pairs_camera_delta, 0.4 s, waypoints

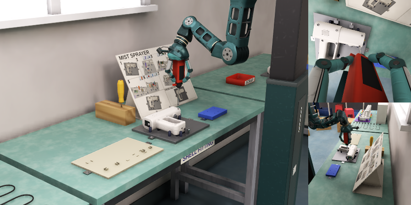R 107 -106 1879, 1 95 32, 82 -19 53, 38, tips 0 -23 150, 26 15 152, -25 15 152. Base. Camera 674, 0 -95 -30

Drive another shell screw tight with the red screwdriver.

position x=+0 y=+7 z=+1 rotation rx=+0.0 ry=+0.1 rz=+0.0 grip=-15 thumb thumb_x=+0 thumb_y=+25 thumb_z=-14 index index_x=-37 index_y=-21 index_z=-23 middle middle_x=+37 middle_y=-21 middle_z=-24 | base forward=+0 left=+0 turn_left=+0.0
